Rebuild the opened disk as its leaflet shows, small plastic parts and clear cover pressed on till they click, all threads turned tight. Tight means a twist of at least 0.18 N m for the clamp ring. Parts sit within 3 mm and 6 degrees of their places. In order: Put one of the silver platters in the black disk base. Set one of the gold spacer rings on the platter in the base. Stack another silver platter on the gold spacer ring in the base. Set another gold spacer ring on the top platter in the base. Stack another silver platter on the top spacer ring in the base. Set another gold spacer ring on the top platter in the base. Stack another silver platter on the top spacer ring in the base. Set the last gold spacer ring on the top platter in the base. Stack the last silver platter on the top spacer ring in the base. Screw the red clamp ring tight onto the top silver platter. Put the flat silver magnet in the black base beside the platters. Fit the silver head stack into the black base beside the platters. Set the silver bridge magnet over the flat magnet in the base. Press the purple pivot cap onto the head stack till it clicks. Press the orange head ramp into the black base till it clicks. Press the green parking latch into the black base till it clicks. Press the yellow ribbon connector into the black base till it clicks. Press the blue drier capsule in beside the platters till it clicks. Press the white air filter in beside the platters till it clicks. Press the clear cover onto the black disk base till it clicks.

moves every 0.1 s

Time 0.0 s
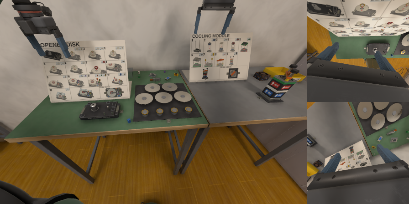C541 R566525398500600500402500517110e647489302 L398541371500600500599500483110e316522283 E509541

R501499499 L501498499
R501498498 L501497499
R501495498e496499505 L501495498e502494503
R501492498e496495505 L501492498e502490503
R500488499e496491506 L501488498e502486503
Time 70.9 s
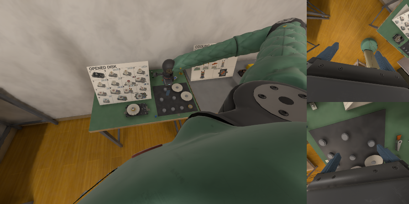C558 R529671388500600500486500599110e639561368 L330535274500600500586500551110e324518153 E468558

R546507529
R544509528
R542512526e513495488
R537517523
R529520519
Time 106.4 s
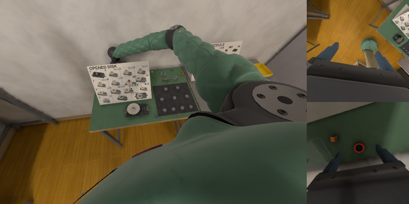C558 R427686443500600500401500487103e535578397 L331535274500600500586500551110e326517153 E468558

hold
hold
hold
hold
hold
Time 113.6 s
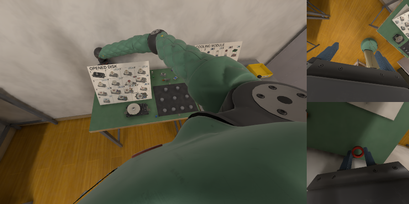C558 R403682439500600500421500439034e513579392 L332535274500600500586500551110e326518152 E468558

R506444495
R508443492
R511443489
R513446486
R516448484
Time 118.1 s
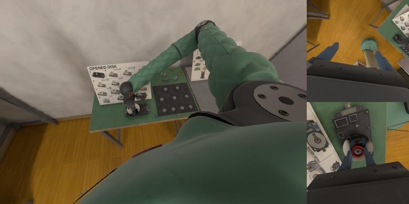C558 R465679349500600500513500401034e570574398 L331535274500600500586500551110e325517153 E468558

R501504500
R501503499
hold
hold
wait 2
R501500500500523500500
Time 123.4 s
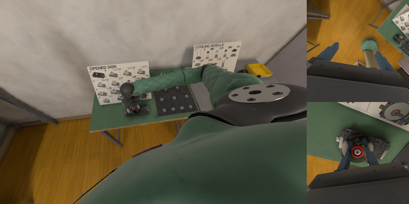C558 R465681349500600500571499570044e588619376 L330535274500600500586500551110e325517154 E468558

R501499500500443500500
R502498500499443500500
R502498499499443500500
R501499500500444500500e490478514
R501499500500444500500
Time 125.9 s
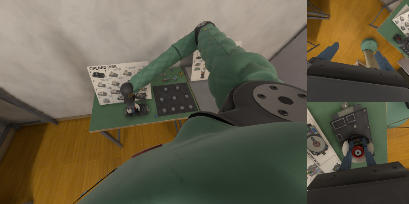C558 R465681349500600500506500400035e570575398 L331535274500600500586500551110e325517153 E468558

hold
R501499500500504500500
R501499500500523500492
R501499500500544500500
R501499500500556500500
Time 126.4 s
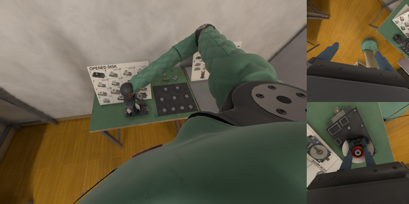C558 R465681349500600500475500403034e572579397 L331535274500600500586500551110e325517153 E468558

R501499500500557500500
R501499500500559501500
R501499501500558501500e507519493
R501499501500558500500
R501499501500558500500
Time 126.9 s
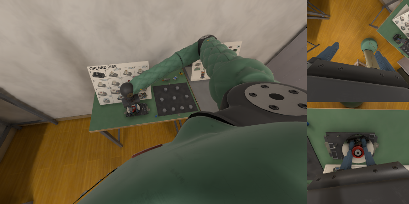C558 R465681349500600500404500472034e578589393 L331535274500600500586500551110e325517153 E468558

R501499501501558500500
R502499501501559500500
R502499501501559500500
R502499501500559500500
R502499501500558501500e505519490
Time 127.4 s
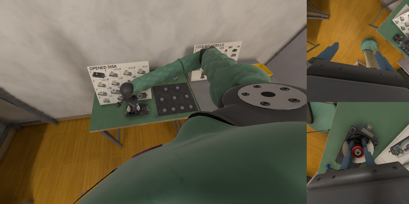C558 R465681349500600500428500570034e583602387 L331535274500600500586500551110e326517153 E468558

R502499500501557500500
R502499500501558500500
R502499500500558500500
R502499500500558500500
R502499500500558500500
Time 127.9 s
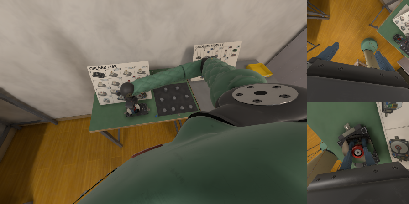C558 R465681349500600500523500597034e587612380 L331535274500600500586500551110e325517153 E468558

R502499500500558500500e501521487
R502499500500558500500
R502499500500558500500
R502499500500558500500
R502499500500558500500
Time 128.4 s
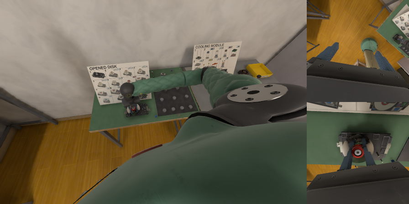C558 R465681349500600500596500529034e589624372 L331535274500600500586500551110e325517153 E468558

R502499500500558500500e499524482
R502499499500557500500
R502499499500558500500
R502499499500557500500
R502499500500554500500
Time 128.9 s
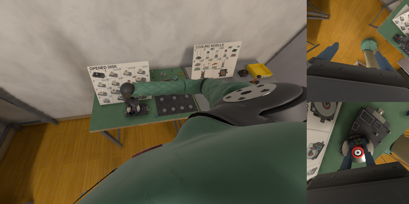C558 R465681349500600500574500432034e590638361 L331535274500600500586500551110e325517154 E468558

R502499500500535500500
R502499500500514500500
hold
hold
R501499500500499500510
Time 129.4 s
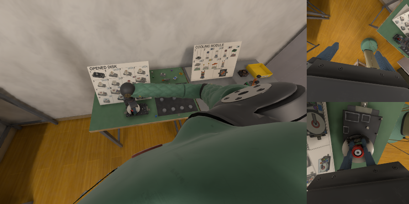C558 R465681350500600500549500413034e590642357 L331535275500600500586500551110e325517154 E468558

hold
hold
hold
R501499499500496500500
R501499499500477500500e497487514
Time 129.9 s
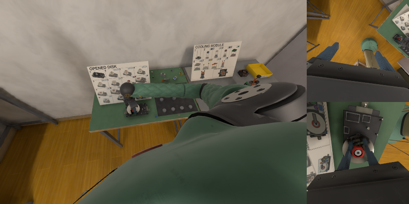C558 R465681350500600500550500414044e590642357 L330535274500600500586500551110e325517154 E468558

R501498499500456500500
R501498500500446501500
R502499500500444500500
R502499500500444500500
R501498499500443500500
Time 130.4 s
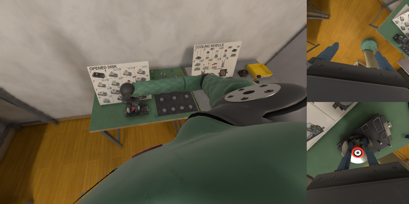C558 R465681349500600501599500487044e589630368 L330535274500600500586500551110e325517154 E468558

R501498499500444500500e493475521
R501498499499445500500
R501498500499443500500
R502499500500443500500
R502499500500444500500
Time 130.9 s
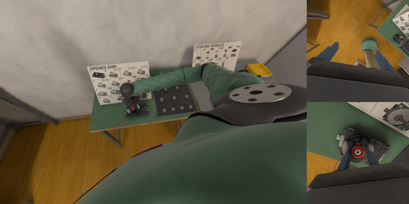C558 R465681349500600500564500577044e587617377 L330535274500600500586500551110e325517154 E468558

R501499500500443500500e491478516
R501499500500443500500
R501498499499445500500
R501498499499445500500
R501499500500444500500e489479513
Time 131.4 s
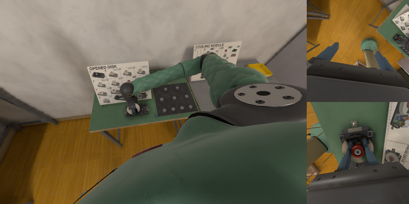C558 R465681349500600500468500595044e584606384 L330535274500600500586500551110e325517153 E468558

R501499500500443500500
R501498500500444500500
R501498499500443500500
R502499499500444500500e488479511
R501499499499443500500
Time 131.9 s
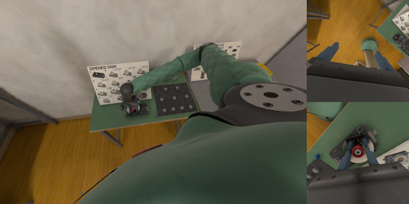C558 R465681349500600501402500521044e580595390 L331535274500600500586500551110e325517153 E468558

R501498500500445500500
R502499500500444500500
R502499500500444500500
R501499500500444500500e484478509
R501498500500444500500
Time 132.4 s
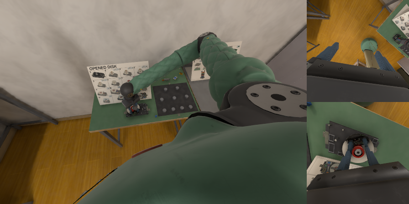C558 R465681349500600500430500429044e575584395 L331535274500600500586500551110e325517153 E468558

R501498500500443500500
R501499499500448499500
R501499499500467500500
R502499500500486500500
R502499500
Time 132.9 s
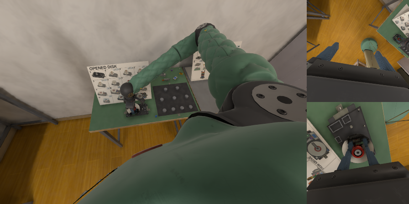C558 R465681349500600500494500400044e571577397 L331535274500600500586500551110e325517153 E468558

hold
R501498500500501500484
hold
R501499499
hold
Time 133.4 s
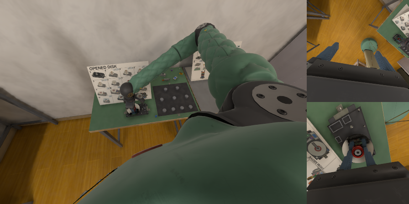C558 R465681349500600500494500400034e571577397 L331535274500600500586500551110e325517153 E468558

R501499500500504500500
R501499500500522500500
R501499500500543500492e505515496
R501499500501553500500
R501499500501555501500
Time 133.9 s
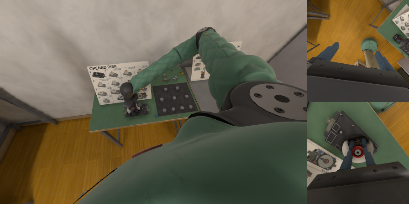C558 R465681349501600500446500416034e573582396 L331535274500600500586500551110e325517153 E468558

R501499500501556501500
R502500500500556500500
R502500500500555500500e507521492
R502500500500556501500
R502500500500556501500
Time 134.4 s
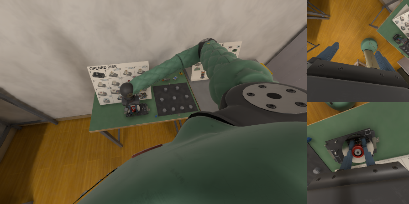C558 R465681349500600500400500501034e579593391 L331535274500600500586500551110e325517153 E468558

R502500500500556501500e506520491
R502499500500557500500
R502499500500556500500
R502499500500556500500
R502500500500555500500
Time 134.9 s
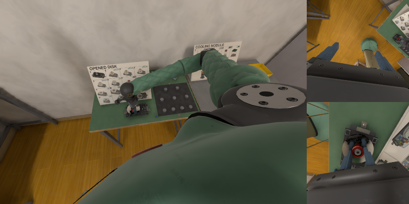C558 R465681349500600500448500585034e584604386 L331535274500600500586500551110e325517153 E468558

R502500500500557500500e503520490
R502500500500556500500
R502500500500556500500
R502500500500556500500
R502500500500557500500
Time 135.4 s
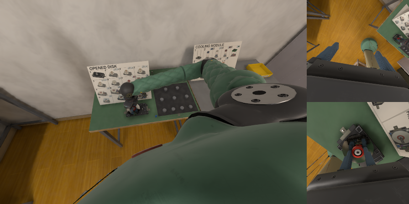C558 R465681349500600500546500589034e587615379 L331535274500600500586500551110e325517154 E468558

R502500500500555500500
R502500500500555500500e500521486
R502500500500555500500
R502500500500556500500
R502500500500557500500
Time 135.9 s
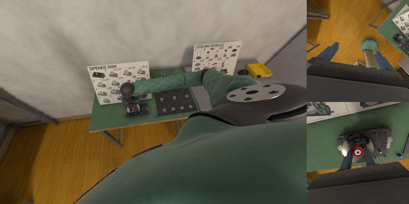C558 R465681349500600500600500509034e590626371 L331535274500600500586500551110e325517154 E468558

R502500500500556500500
R502500500500556500500e498524480
R502500500500556500500
R502500500500553500500
R502500500500533500500
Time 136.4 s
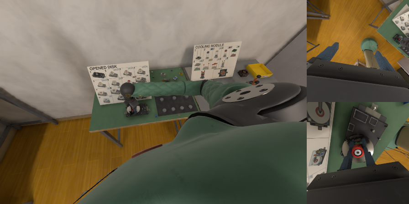C558 R465681350500600500561500421034e590639360 L331535274500600500586500551110e325517154 E468558

R502500500500513500500
hold
hold
R502500500500499500510
hold
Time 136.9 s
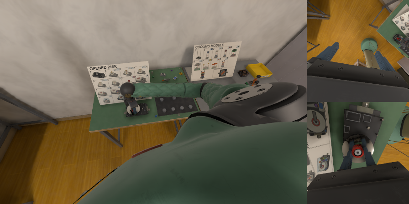C558 R465681350500600500552500414038e590641358 L331535275500600500586500551110e325517154 E468558

hold
hold
R500498499500496500500
R500498499500477500500
R501498499500456500500
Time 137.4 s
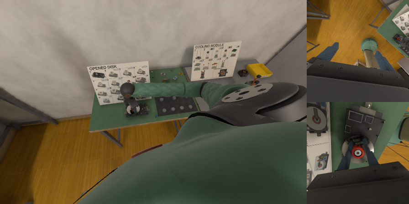C558 R465681349500600500563500422044e590639359 L330535274500600500586500551110e325517154 E468558

R501499500500446500500e496474526
R502499500500443500500
R502499500500444500500
R502498499500443500500
R501498499500444500500
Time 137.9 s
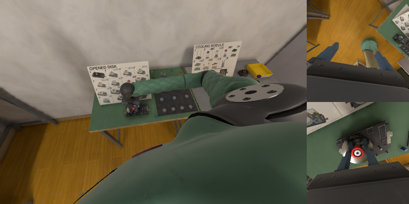C558 R465681349500600501599500511044e589626371 L330535274500600500586500551110e325517154 E468558

R501498499500444500500e492476519
R501499500499444500500
R501499500499443500500
R501499500500444500500
R501498499500443500500
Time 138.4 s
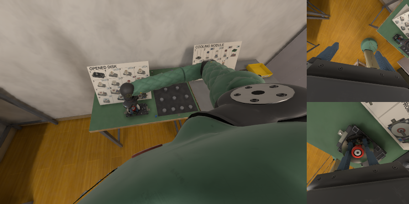C558 R465681349500600501542499591044e587614380 L330535274500600500586500551110e325517154 E468558

R502498499500444500500e491478515
R501499500499443500500
R501499500499444500500
R501499499500443500500
R501499499500444500500e488479512
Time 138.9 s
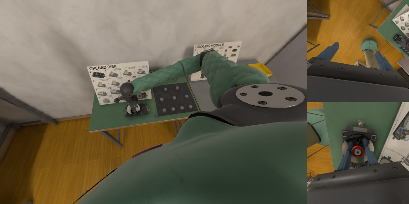C558 R465681349500600500444500583044e583603386 L330535274500600500586500551110e325517153 E468558

R501498500500444500500
R501498500500444500500
R502499499499443500500
R502499500499443500500e487477511
R501499500500443500500
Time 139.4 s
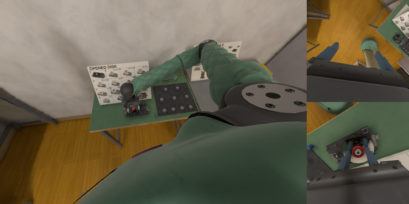C558 R465681349500600500400500496044e579592392 L331535274500600500586500551110e325517153 E468558

R501498500500443500500
R502498499500443500500
R502499500500443500500
R502499499500444500500
R501499500500443500500e482477508
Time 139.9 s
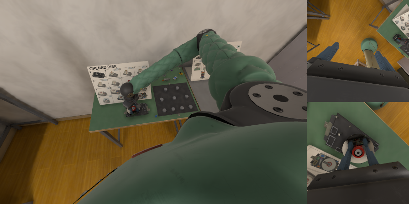C558 R465681349500600500452500412044e574581396 L331535274500600500586500551110e325517153 E468558

R501499500500447500500
R501498500500466500500
hold
hold
hold
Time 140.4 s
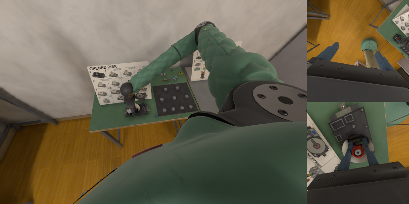C558 R465681349500600500501500400044e570575398 L331535274500600500586500551110e325517153 E468558

R502499500500500500484
hold
hold
R501499500
R501499500501512500500
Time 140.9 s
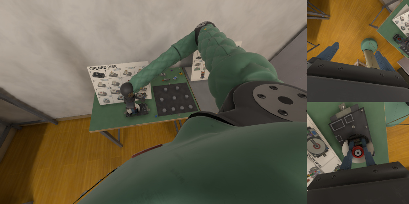C558 R465681349500600500501500400034e570575398 L331535274500600500586500551110e325518153 E468558

R501500500501533500492
R501500500500548500500
R501500500500555500500
R501500500500555500500e507520494
R501500500500556500500
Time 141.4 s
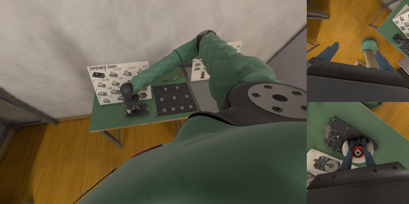C558 R465681349500600500429500430034e575584395 L331535274500600500586500551110e325517153 E468558

R501500501500555500500
R501500501500557500500
R501500501501556500500
R502500501501555500500e506520492
R502500501501555500500
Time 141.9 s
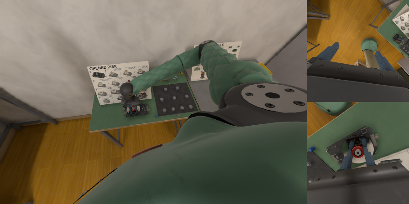C558 R465681349500600500402500520034e580595390 L331535274500600500586500551110e325517154 E468558

R502500501500556500500
R502500501500556500500
R502500501501556500500e505521490
R503500501501555500500
R503500500501556500500
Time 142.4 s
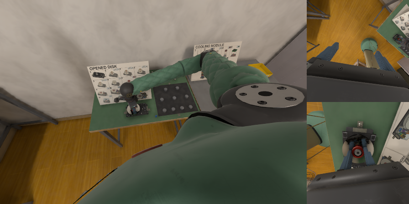C558 R465681349500600500465500594034e584606385 L331535274500600500586500551110e325517154 E468558

R503500500501555500500e503520489
R503500500500556500500
R503500500500555500500
R503500500500555500500
R503500499500555500500e501521487
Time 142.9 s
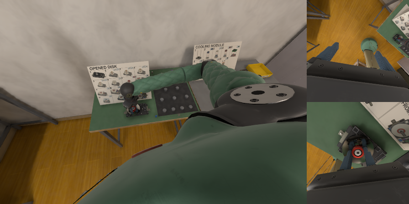C558 R465681349499600500559500581034e588616378 L331535274500600500586500551110e325517153 E468558

R503500499500555500500
R503500499499555500500
R502500499499555500500
R502500499500555500500
R502500499500554500500e499524482
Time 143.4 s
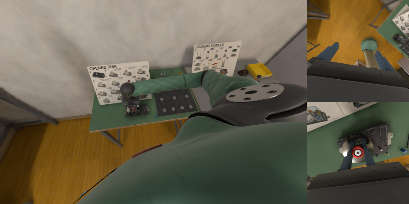C558 R465681349500600501600500496034e590628369 L331535274500600500586500551110e325517153 E468558

R502500499500544500500
R502500500500524500490
R502500500500508500490
hold
hold
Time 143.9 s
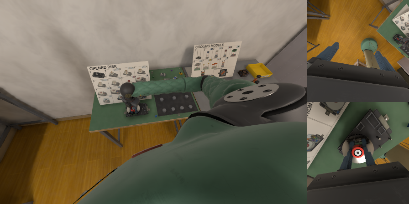C558 R465681350500600500590500457034e590633365 L331535274500600500586500551110e325517154 E468558

hold
hold
R502500499500510500500
R502500499500519500500
R502500499500515500500
R502500499500508500500
